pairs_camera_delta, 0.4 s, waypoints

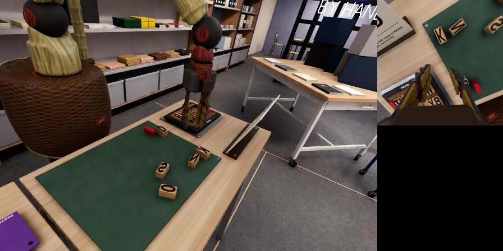R 15 -15 653, -12 83 54, -87 18 -46, 47. Base. Camera 411, 12 -84 -53

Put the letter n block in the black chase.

position x=-1 y=+62 z=-79 rotation rx=+3.4 ry=-26.3 rz=-16.7 | base forward=+0 left=+0 turn_left=+0.0
